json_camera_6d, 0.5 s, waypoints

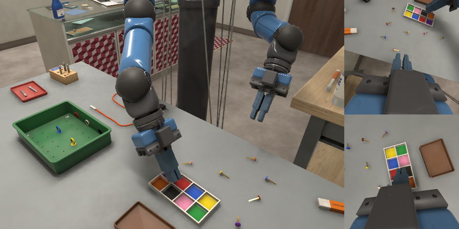R 3 139 594, 39 91 12, -74 38 -56, 2. L 227 4 696, -38 93 -3, -83 -32 45, 9. Camera 503, 1 -82 -57
{"right": {"position": [0.003, 0.139, 0.594], "rotation": [0.556, -0.125, -0.822, -0.736, 0.385, -0.556], "gripper": 0.002}, "left": {"position": [0.227, 0.004, 0.696], "rotation": [-0.409, -0.199, -0.890, -0.830, -0.324, 0.454], "gripper": 0.009}}

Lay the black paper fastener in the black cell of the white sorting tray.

{"right": {"position": [0.006, 0.156, 0.581], "rotation": [0.596, -0.148, -0.789, -0.688, 0.414, -0.597], "gripper": 0.000}, "left": {"position": [0.227, 0.004, 0.696], "rotation": [-0.409, -0.200, -0.890, -0.830, -0.324, 0.454], "gripper": 0.010}}
